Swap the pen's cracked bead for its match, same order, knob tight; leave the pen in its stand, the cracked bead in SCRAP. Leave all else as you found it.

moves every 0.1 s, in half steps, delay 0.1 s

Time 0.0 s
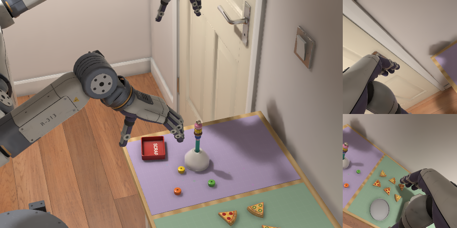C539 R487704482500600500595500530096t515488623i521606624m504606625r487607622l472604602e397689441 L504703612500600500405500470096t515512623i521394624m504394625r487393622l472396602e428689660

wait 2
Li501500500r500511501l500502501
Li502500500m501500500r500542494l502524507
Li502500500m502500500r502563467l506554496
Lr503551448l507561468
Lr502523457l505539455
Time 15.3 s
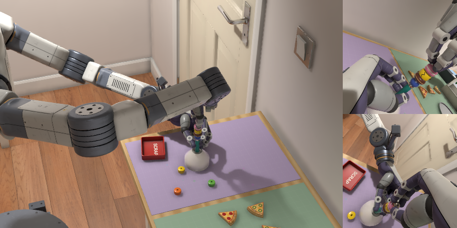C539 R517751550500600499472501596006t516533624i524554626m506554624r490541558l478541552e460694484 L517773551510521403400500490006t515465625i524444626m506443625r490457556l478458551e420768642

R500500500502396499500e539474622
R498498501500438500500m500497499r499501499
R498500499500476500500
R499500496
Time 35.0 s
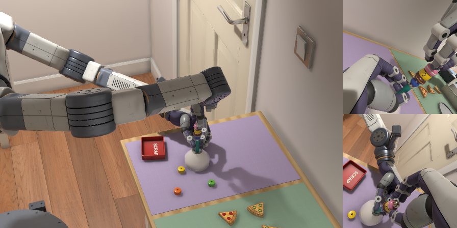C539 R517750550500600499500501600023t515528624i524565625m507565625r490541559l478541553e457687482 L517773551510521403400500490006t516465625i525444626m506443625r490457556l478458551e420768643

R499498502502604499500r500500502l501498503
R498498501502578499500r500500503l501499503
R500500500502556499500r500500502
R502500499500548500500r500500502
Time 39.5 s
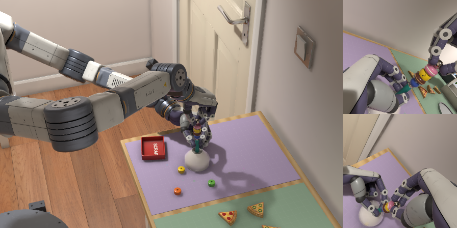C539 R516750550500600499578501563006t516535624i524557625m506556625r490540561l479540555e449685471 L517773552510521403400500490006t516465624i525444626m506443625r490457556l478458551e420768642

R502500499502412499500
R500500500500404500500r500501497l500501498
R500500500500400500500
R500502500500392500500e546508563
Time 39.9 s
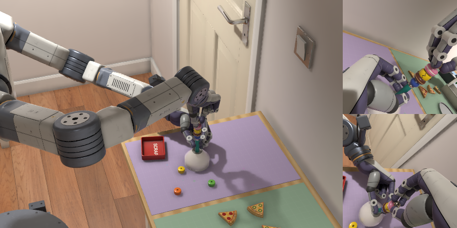C539 R517750550500600499522501598007t516535624i524556625m506556625r490541558l478541553e454697472 L517773551510521403400500490006t516465624i525444626m506443625r490457556l478458551e420768642

R500502500500386500500t499510497r500501498l500501499e551480591
R501500502500380500500e553464620
R501500502500378500500e553468641
R501500502500408500500t500510497r500502499l500501499e535474617
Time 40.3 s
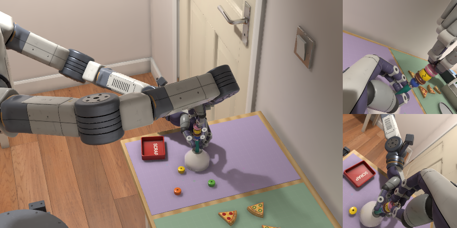C539 R516750550500600500457500590006t515535624i524556625m506556625r490542556l478541552e461694485 L517773551510521403400500490006t516465624i525444626m506443625r490457556l478458551e420768642

R500498500500450500500
hold
hold
hold
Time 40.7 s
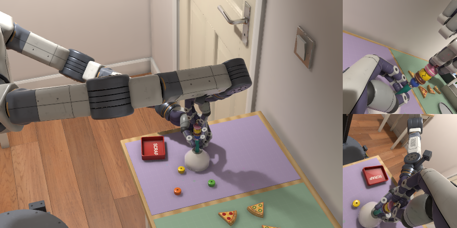C539 R517750550500600501431500572006t515535624i524556625m506556625r490543556l478542551e465691500 L517773551510521403400500490006t516465624i525444626m506443625r490457556l478458551e420768642

R501502502498506501500t500507498i499497499m500496498
R501502502500518500500t500502500i500499500m500499500e496504478
R500502500500556500500t500498500i500502500m500502500e479506431
R501500498499594498500t500496500i500504500m500504500
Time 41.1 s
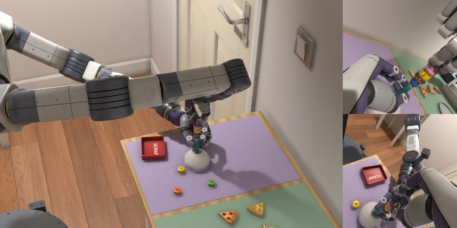C539 R517750550500600500436500577008t515534624i524557625m506557626r490543556l478542551e465691499 L517773552510521403400500490006t516465624i525444626m506443625r490457556l478458551e420768642

R501498496500620500500t500494500i500507500m500508500r500499501l500499501
R499496498500626500500i500507500m500508499r500498504l501498503
R499498502502626499500t500498500i500504500m500504500r500499503l501498505
R499500504501620498500m500501500r500498506l500499503
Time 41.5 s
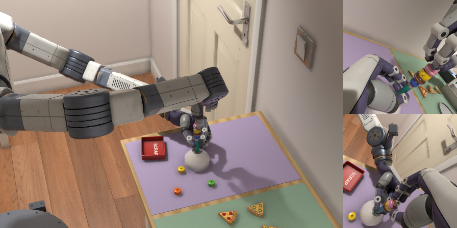C539 R517750550499600499506501600021t515529624i524564625m506565625r490542558l478541553e456687481 L517773551510521403400500490006t516465624i525444626m506443625r490457556l478458551e420768643

R499500502501596498500r500500504l501498503
R498498501501570498500r500500504l501498503
R500498500500552500500r500500502
R502500499500546500500r500500502l500500502e477426563
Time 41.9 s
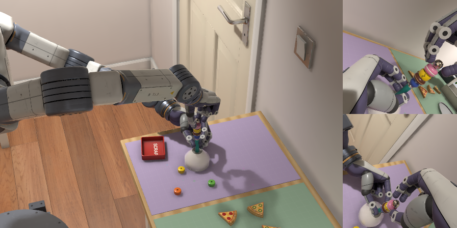C539 R517750550500600500561500579021t515529624i524565625m506565625r490541563l479538557e447672480 L517773552510521403400500490006t515465624i525444626m506443625r490457556l478458551e420768643

R502500499500546500500r500500502e480434565
R500500500500546500500r500500502e484456544
R498500501500546500500r500499501l500501501e493484517
R499500498500546500500e499496502
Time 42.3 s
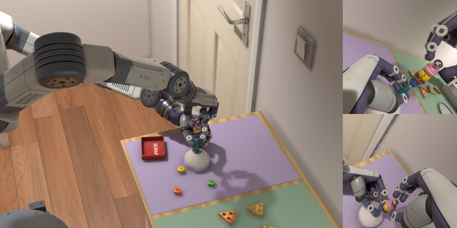C539 R517750550500600500584500555021t515529624i524565625m506565625r490541566l479539559e443660491 L517773552510521403400500490006t515465624i525444626m506443625r490457556l478458551e420768643

R500500500500546500500e502500501
R500500500500548500500e506502505
R501500502500552500500e509506508
R501500502500570500500e519514513
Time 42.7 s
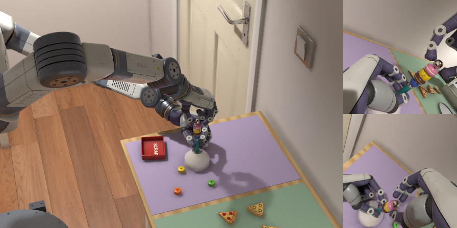C539 R516750550500600500595500531021t515529624i524565625m506565625r490540566l478539559e443660491 L517773552510521403400500490006t515465624i525444626m506443625r490457556l478458551e420768643

R502500501500592500500e534528517
R502500501500610500500e551546524
R502500499500620500500e568570530
R502500499500624500500e577594535
